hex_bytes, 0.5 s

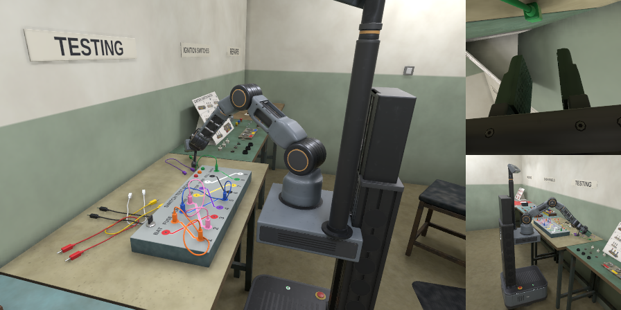R -209 472 1402, -35 48 81, -92 -3 -38, 29. Base. Camera 532, 1 34 94, 100 -2 0

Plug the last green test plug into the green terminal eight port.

8618088647F97FB7ACB13800800800
